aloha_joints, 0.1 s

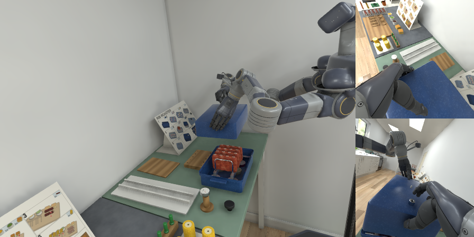R joints 16 70 -29 49 100 -97 -49, 562 -46 328, -26 52 -81, 16 86 49, 74, tips 14 -1 124, 23 88 126, 6 88 125, -10 40 66, -22 39 60. L joints 44 95 -73 105 67 -98 151, 540 174 328, 48 -44 -75, -21 -90 39, 96, tips 15 12 123, 21 -108 123, 4 -107 125, -12 -107 122, -28 -105 102. Torso joints 687. Base. Camera 186 1110 694, 50 -80 -33, -86 -49 -13
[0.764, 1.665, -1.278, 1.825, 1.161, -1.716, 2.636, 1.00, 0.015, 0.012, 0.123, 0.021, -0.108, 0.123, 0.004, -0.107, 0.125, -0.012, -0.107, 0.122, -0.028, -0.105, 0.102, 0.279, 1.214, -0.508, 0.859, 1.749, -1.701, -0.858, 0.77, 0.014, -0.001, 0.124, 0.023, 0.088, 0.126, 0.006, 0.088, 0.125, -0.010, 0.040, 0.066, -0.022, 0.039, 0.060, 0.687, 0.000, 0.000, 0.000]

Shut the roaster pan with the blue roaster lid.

[0.839, 1.603, -1.308, 1.902, 1.127, -1.652, 2.624, 0.94, 0.015, 0.012, 0.123, 0.022, -0.102, 0.125, 0.005, -0.080, 0.125, -0.012, -0.105, 0.122, -0.029, -0.105, 0.102, 0.271, 1.128, -0.567, 0.952, 1.776, -1.607, -0.851, 0.62, 0.018, 0.036, 0.121, 0.023, 0.087, 0.126, 0.006, 0.088, 0.125, -0.010, 0.041, 0.066, -0.021, 0.039, 0.060, 0.690, 0.000, 0.000, 0.000]
